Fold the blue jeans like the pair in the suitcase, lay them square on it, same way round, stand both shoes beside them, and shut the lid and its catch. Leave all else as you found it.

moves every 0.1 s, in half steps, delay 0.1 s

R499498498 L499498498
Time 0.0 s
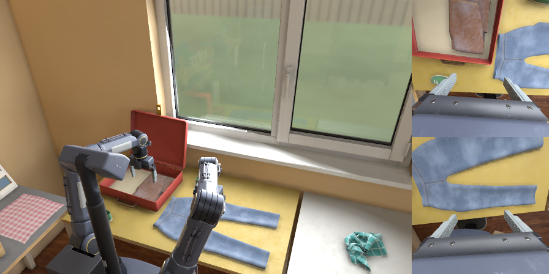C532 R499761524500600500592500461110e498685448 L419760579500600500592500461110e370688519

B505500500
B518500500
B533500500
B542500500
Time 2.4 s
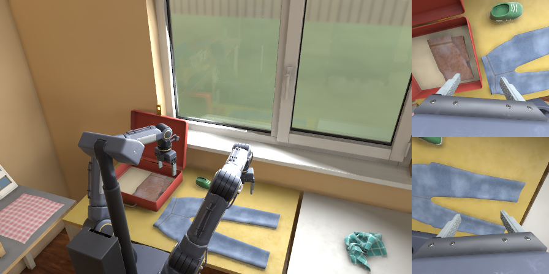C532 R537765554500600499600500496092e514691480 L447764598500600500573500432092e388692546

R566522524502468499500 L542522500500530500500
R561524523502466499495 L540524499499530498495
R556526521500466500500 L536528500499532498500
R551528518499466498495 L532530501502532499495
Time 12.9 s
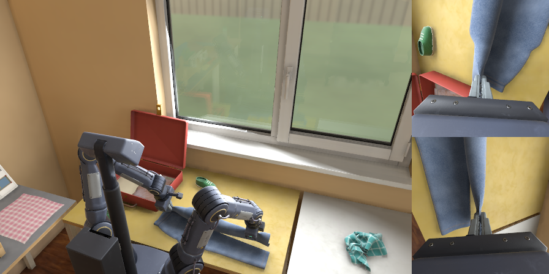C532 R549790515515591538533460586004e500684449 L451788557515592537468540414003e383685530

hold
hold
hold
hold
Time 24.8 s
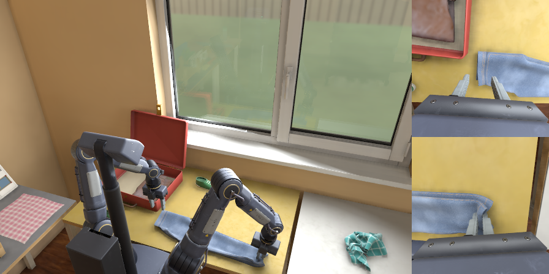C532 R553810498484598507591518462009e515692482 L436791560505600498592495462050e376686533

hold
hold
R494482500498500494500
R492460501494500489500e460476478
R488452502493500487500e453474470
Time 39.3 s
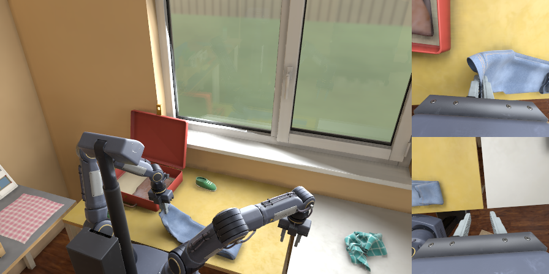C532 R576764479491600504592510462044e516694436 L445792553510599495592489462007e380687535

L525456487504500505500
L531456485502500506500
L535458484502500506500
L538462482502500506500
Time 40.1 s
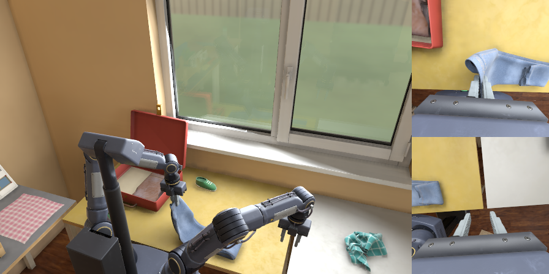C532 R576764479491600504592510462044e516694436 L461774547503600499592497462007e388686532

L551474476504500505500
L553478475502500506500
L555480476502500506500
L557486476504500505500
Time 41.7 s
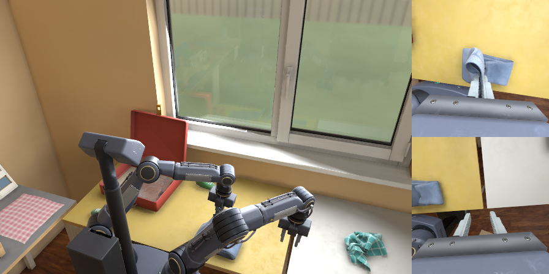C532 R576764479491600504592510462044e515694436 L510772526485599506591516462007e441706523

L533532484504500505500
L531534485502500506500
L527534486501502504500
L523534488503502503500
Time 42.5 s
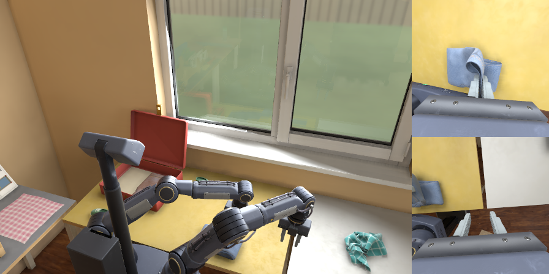C532 R576764479491599504592510462044e515694436 L523786521479597509590523463007e457724516

hold
hold
L503514497501500502500
L508530493501500504500
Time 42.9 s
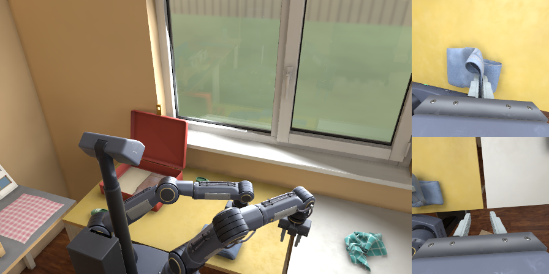C532 R576764479491599504592510462044e515694436 L523787521478597509590524463007e458725516

L510536492501500504500
L509532495503500503500
L505532496503500503500
L502532495501500504500
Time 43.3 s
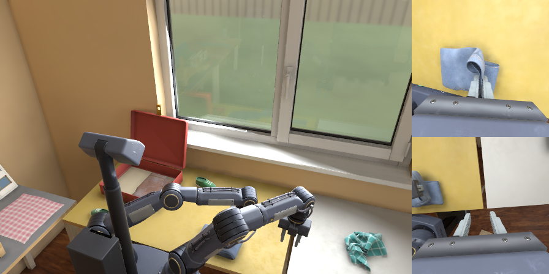C532 R576764479491599504592510462044e515694436 L526794520476596510589526463007e462733513

L501528497501500504500
L497526499
L496514499501500502500
hold
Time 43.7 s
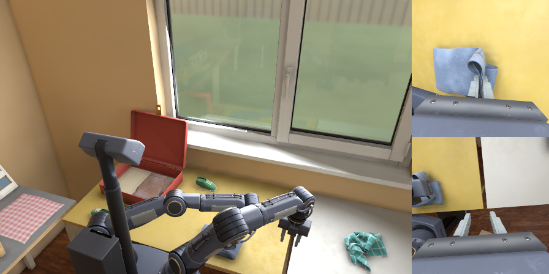C532 R576764479491599504592510462044e515694436 L527800519473596511588529463007e464739512

L497500499
hold
hold
hold
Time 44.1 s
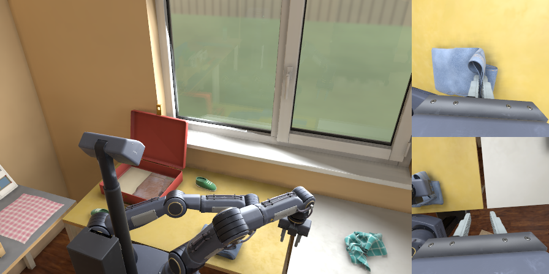C532 R576764479491599504592510462044e515694436 L527801520473596511588529463007e464740512

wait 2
L493498498
hold
L496498499
hold
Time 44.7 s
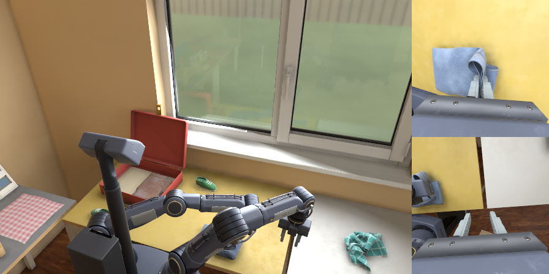C532 R576764479491599504592510462044e515694436 L527801519473596511588529463007e464739512

hold
L497498499499500498513
L497498499499500496528
L499496498498500494500
L502496495497500492539
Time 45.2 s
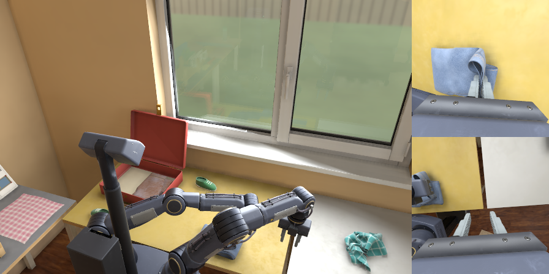C532 R576764479491599504592510462044e515694436 L527801519475596510589527463014e463738513

L507496495497500491500
L511498494497500491500
L514500493496500489500
L519502489495500485500
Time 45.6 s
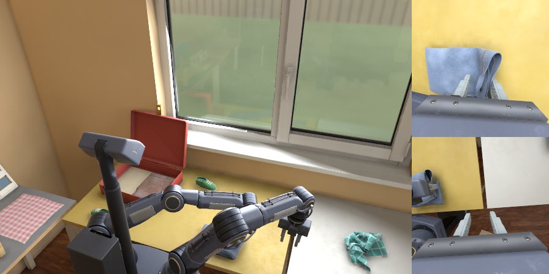C532 R576764479491599504592510462044e515694436 L529801518481598508590520463046e462735514

L524502490494500483500
L525504487492500484500
L527502486492500484500
L525498487495500485500
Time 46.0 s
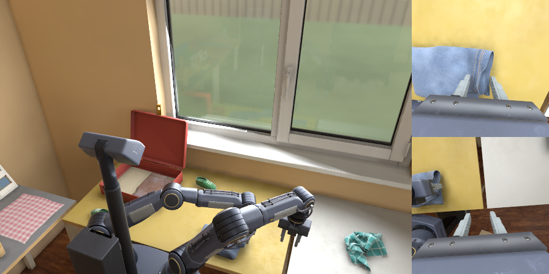C532 R576764479491599504592510462044e515694436 L535802516493600503592508462046e461733515

L523494488495500487500
L518486490495500487505
L506472492
L489458493500500500511
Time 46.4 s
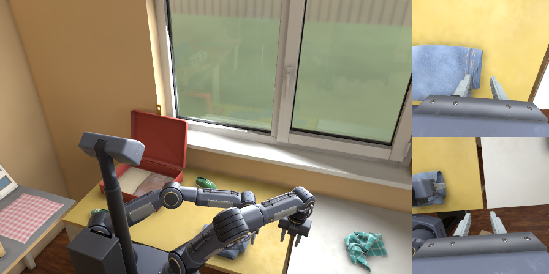C532 R576764479491599504592510462044e515694436 L540800514502600499592497462046e461732516

L474454492503500508500
L469460496504500511500
L476476498
L489490500501500504500
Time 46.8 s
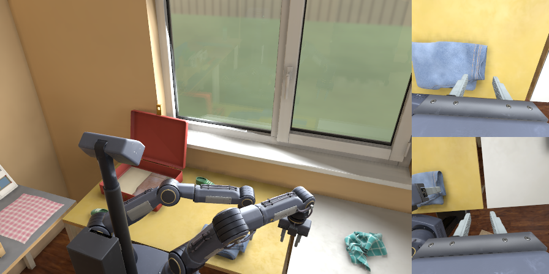C532 R576764479491599504592510462044e515694436 L535791513497600501592503462057e459727515

hold
hold
hold
hold
L489510506504500505515
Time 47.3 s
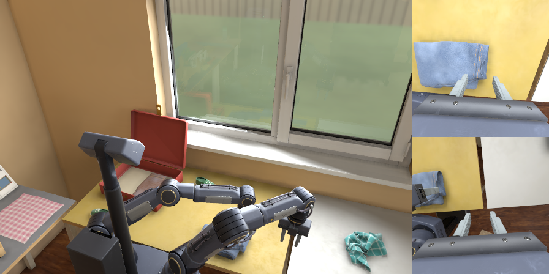C532 R576764479491599504592510462044e515694436 L535791513496600501592504462057e459727514

L485520512506500511500
L491528510505500513500
L495534504505500513500
L496536499506500511500
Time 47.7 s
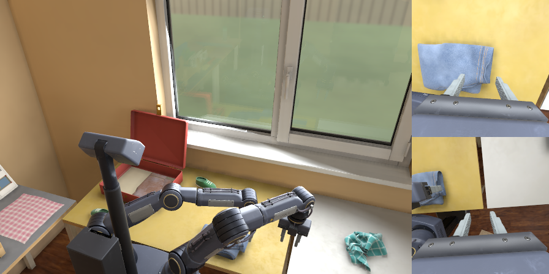C532 R576764479491599504592510462044e515694436 L533796515488599504592513462072e461732513

L494538500505500509500
L492536501502500506500
L492530501
L492526501
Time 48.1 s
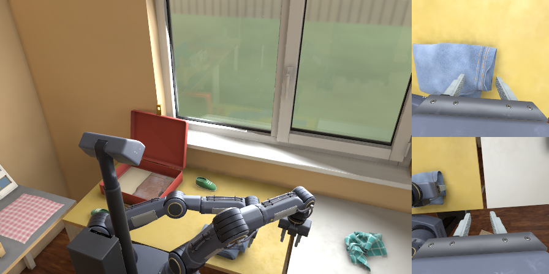C532 R576764479491599504592510462044e515694436 L533804515483598507591519463072e464740511

L494522500
L494514500
L496512499
L496508501
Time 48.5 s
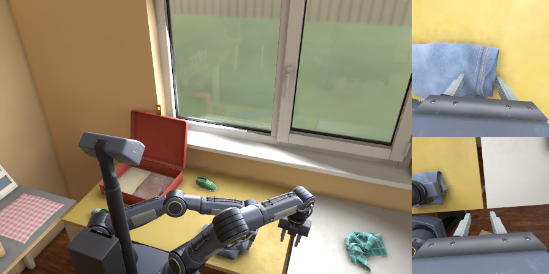C532 R576764479491599504592510462044e515694436 L532808515483598507591519463072e464740512

L496506501
hold
hold
hold
L494502500501502502492
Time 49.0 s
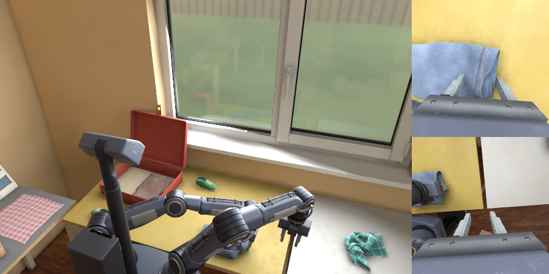C532 R576764479491599504592510462044e515694436 L532809515483598507591519463072e464740512

L490504501504502505484
L490504501504500505500
L488504502502500506490
L489504504502500506490
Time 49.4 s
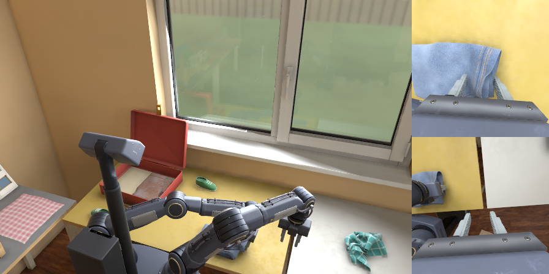C532 R576764479491599504592510462044e515694436 L531810516479597509590522463056e465741511

L490504501503500508490
L487504505506500511490
L487506505507500513490
L487504505505500513490
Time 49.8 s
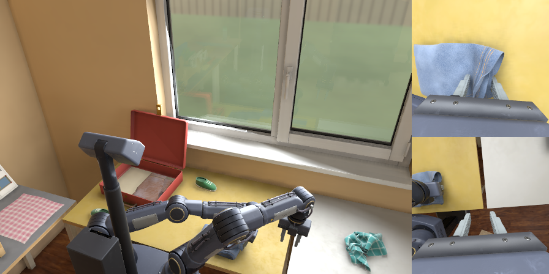C532 R576764479491599504592510462044e515694436 L529809516474596511588529463046e466745510

L486504503504500511490
L486506503505500507490
hold
L490506501501500502490
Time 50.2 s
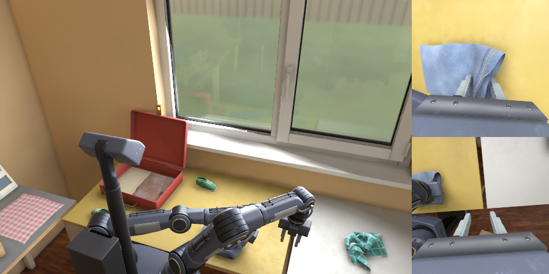C532 R576764479491599504592510462044e515694436 L528809517468594513587534464037e468756506

hold
hold
hold
hold
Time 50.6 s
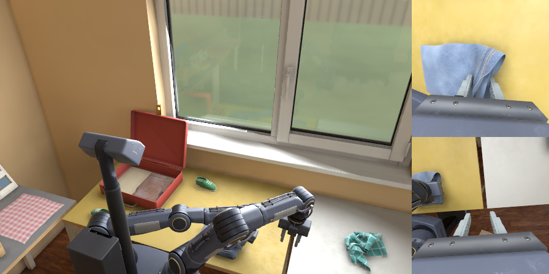C532 R576764479491599504592510462044e515694436 L528809517468594513587535464032e468755507

hold
hold
L492502501500500500490
L490500501500500500490
L488502502500500500490
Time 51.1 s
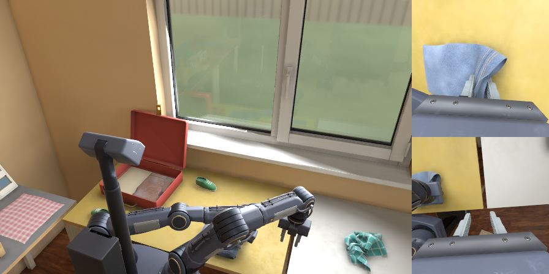C532 R576764479491599504592510462044e515694436 L527809517468594514586535464025e468753507

L488502502500500500490
L490502501500500500490
L494504500499500498490
L496506499498500501490
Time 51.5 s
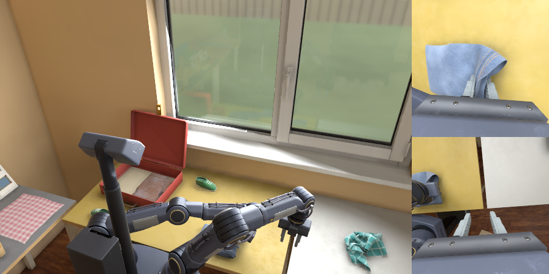C532 R576764479491599504592510462044e515694436 L526808518467594514586535464020e466747509

L496504499498500501500
hold
hold
hold
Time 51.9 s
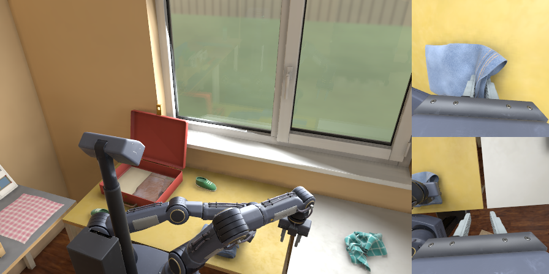C532 R576764479491599504592510462044e515694436 L526808518467594513586535464020e466747509

hold
L496480499497500492500
L494454500495500487500e475422530
L490444501493500487500e469426532
L489446504494500489500
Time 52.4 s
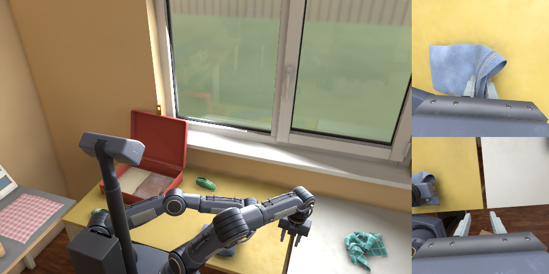C532 R576764479491599504592510462044e515694436 L525802518473596511588529464020e464738512

L487448505497500491500
L485448505497500492500
L480450505497500492500
L479454505497500492500
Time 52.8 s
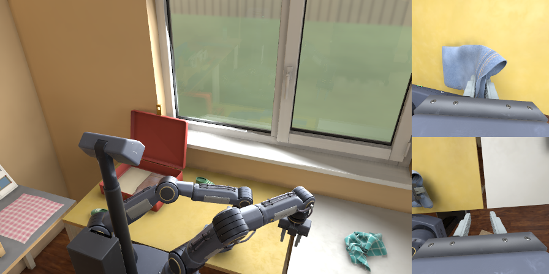C532 R576764479491599504592510462044e515694436 L522792519479597509590522463020e457725517

L484470503
hold
hold
hold
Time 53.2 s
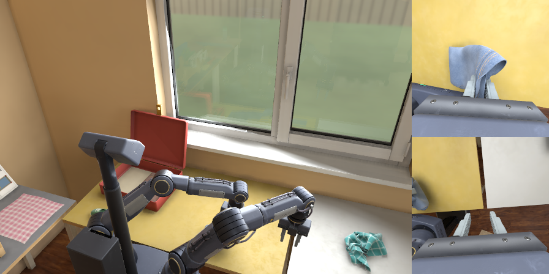C532 R576764479491599504592510462044e515694436 L520787520482598508591520463020e453718519

hold
hold
L500498500
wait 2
L497496499
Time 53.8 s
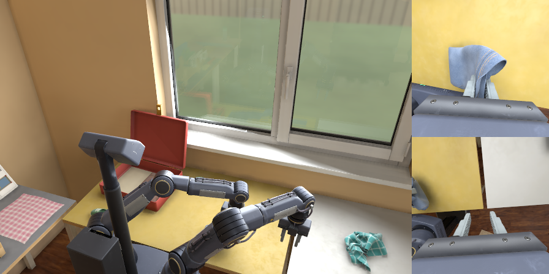C532 R576764479491599504592510462044e515694436 L520787520482598508591520463020e453719519

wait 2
L486480503499500496500
L475462509495500493500
L468454511495500493500
L466458512497500492500
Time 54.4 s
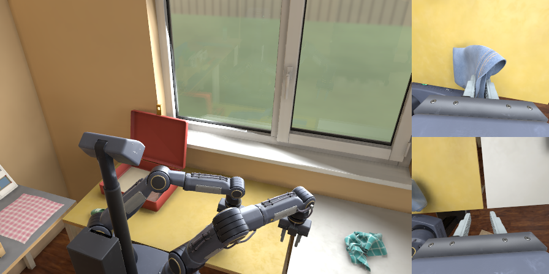C532 R576764479491599504592510462044e515694436 L517782521485599506591516462020e449714520

L466460512497500492500
L464462513495500493500
L460464514496502495500
L461466516498502494500
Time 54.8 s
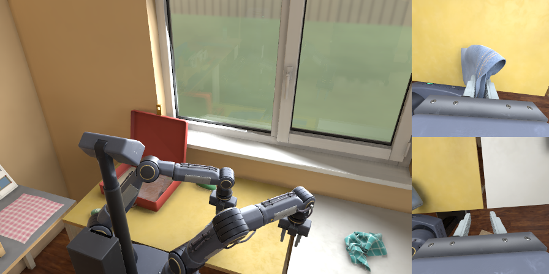C532 R576764479491599504592510462044e515694436 L510774524491600503592510462020e439705524

L458470515498500494500
L457472515498500494500
L457474515498500494492
L455476516496500495492
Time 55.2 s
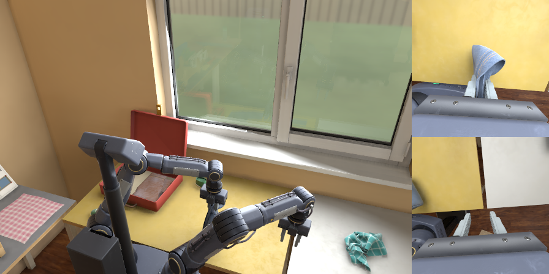C532 R576764479491599504592510462044e515694436 L502768528496600502592505461016e428697528

L453480518497500497492
L453484518499500496500
L453488518499500496500
L453488517
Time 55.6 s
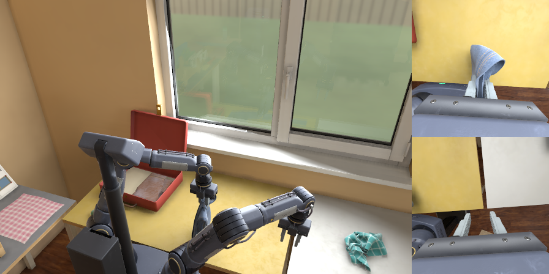C532 R576764479491599504592510462044e515694436 L492764532499600500592501461015e417692530

L463482515
L474476511
L478476510
L478474510
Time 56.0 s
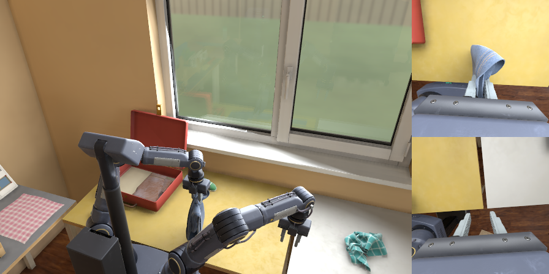C532 R576764479491599504592510462044e515694436 L485761535500600500592500461015e409689531

L476472510
L474470511500498500500
L475472513500496500500
L473472514500496500500
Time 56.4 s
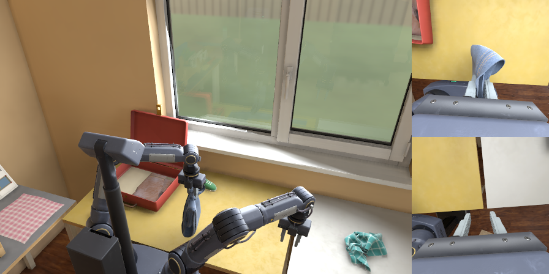C532 R576764479491599504592510462044e515694436 L480755538500600500593500462015e403687530

L471472514500494500500
L470472517500490500500
L468472518500488500500
L468474518500486500500
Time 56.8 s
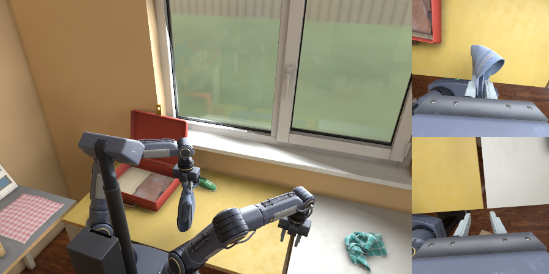C532 R576764479491599504592510462044e515694436 L475749541500600500595500468015e398686530

L465474521500482500500
L464476523500480500500
L462476524501478502500
L462478524501478502500
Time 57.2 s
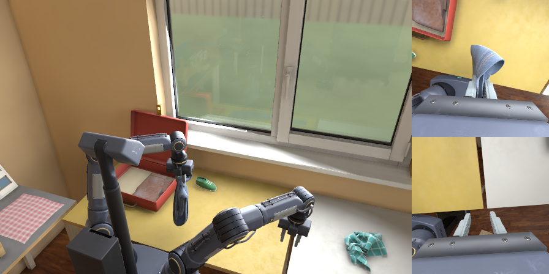C532 R576764479491599504592510462044e515694436 L467744546500600500598500481015e391685529

L461480527500474500500
L459484527500472500500
L461484528500470500500
L461484528500468500500
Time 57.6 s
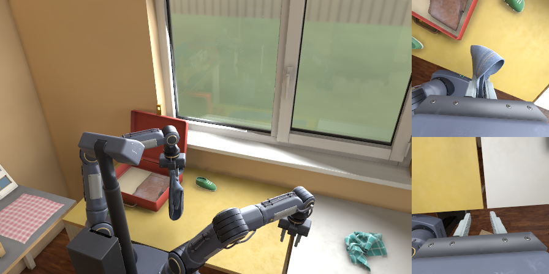C532 R576764479491599504592510462044e516694436 L459741552500600500600500501013e386684527

L462488530500468500494
L462490530500468500494
L462492530500466500494
L460492531502464499500
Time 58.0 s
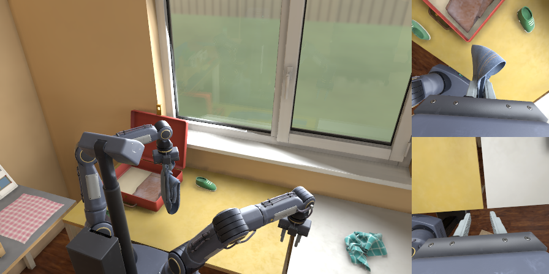C532 R576764479491599504592510462044e516694436 L451739559500600499597500526012e381684526

L460494531502464499500
L463494532500466500500
L463496532500466500500
L461496535500466500500
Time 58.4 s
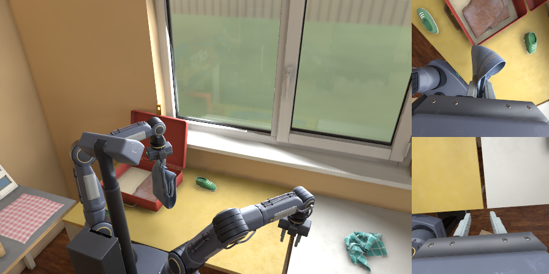C532 R576764479491599504592510462044e516694436 L443738566500600500587500550012e377684525

L461496533500466500500
L461496533500468500500
L459496534501470502500
L459494535501472502500
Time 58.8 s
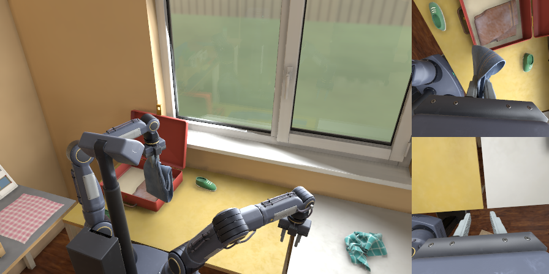C532 R576764479491599504592510462044e516694436 L435737574500600500572500570012e375684525

L461492533500474500500
L459492534502474499500
L459492534502478499500
L459492534500482500500
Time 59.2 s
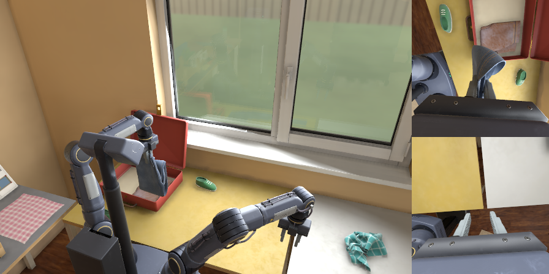C532 R576764479491599504592510462044e516694436 L427736582500600500557500582012e373684525

R497498499 L460492531500484500500
L459496529500486500500
L461498527500488500500
L464500525500492500500
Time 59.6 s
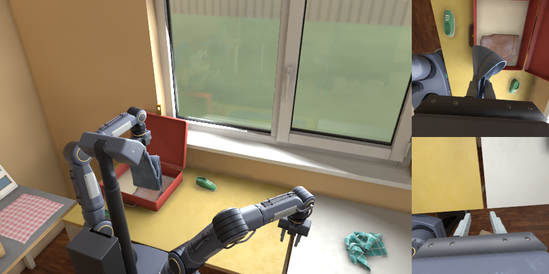C532 R576764479491599504592510462044e516694436 L418735589500600500547500588012e372684526

L467504522500494500500
L471508519
L474514516
L477518512
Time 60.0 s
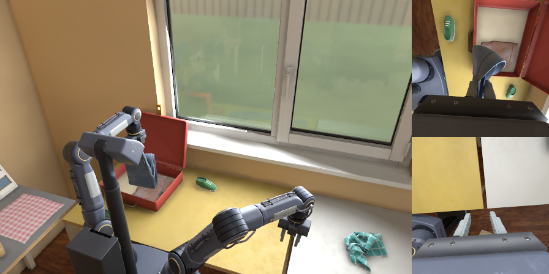C532 R576764479491599504592510462044e516694436 L412737594500600500544500590012e371685527

L479522512
L482522509
L483526506
L486524503
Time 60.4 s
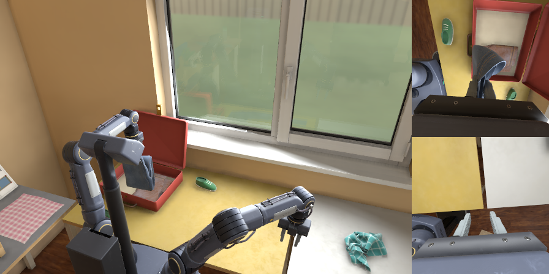C532 R576764479491599504592510462044e516694436 L408742596500600500544500590012e371685528

L492514501
hold
L497498499
hold
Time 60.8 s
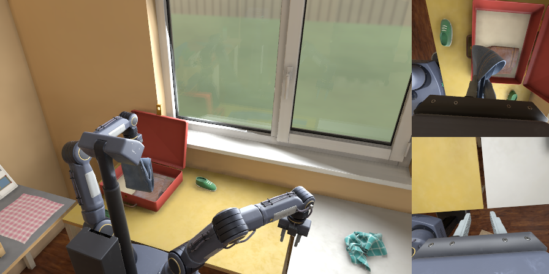C532 R576764479491600504592510462044e515694436 L407745597500600500544500590012e370685528

hold
hold
hold
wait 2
L503506501
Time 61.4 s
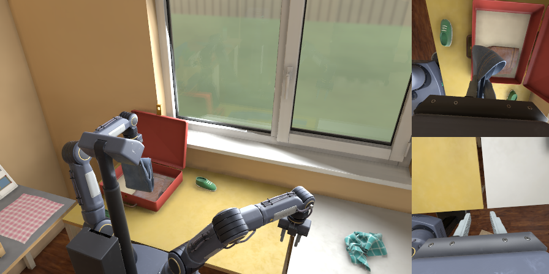C532 R576764479491600504592510462044e516694436 L407745597500600500544500590012e370685528

L508518504
L508528504
L508534504
L505536502
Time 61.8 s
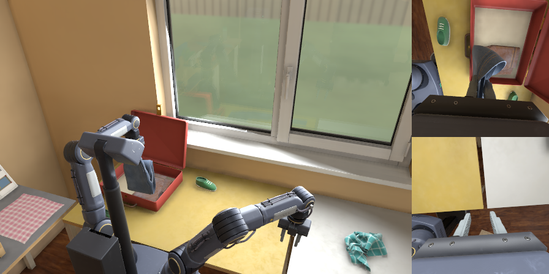C532 R576764479491600504592510462044e516694436 L409750598500600500544500590012e371686529

L503536501
L501534504
L503530509
L507522519
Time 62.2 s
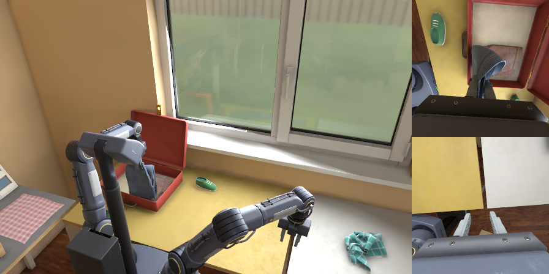C532 R576764479491600504592510462044e515694436 L410759599500600500544500590012e373686531

L512514530
L514512533498498501500
L514512533
L514512533498500501500
